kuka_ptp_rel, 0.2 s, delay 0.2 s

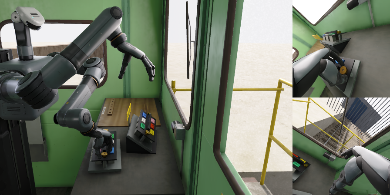R joints 80 65 -35 95 -108 99 -139, 561 -151 413, 0 0 -100, 100 0 0, 96, tips 17 -13 122, 29 106 123, 6 107 125, -18 107 121. L joints 101 -6 -93 79 88 -104 164, 426 -178 85, 0 1 -100, -47 -88 -1, 16, tips 17 -24 124, 25 -69 125, 6 -43 73, -13 -40 65. Torso joints 671. Base. Camera 655 -1095 639, -5 95 -31, 100 6 1

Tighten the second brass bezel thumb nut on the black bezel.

R: PTP_REL {A1 -0.21, A2 0.13, A3 0.05, A4 0.16, A5 0.03, A6 -0.13, A7 0.02}
L: PTP_REL {A1 1.54, A2 3.11, A3 -2.36, A4 6.89, A5 -4.89, A6 4.77, A7 -7.32}
L: GRIP(0.0)
L: SET_thumb({thumb_x 2.0, thumb_y -16.7, thumb_z -5.9})
L: SET_index({index_x -0.2, index_y 16.5, index_z -5.9})
L: SET_middle({middle_x 0.0, middle_y 0.1, middle_z -2.2})
L: SET_ring({ring_x 0.1, ring_y 0.0, ring_z -2.2})
SET_torso({t1 1.0})
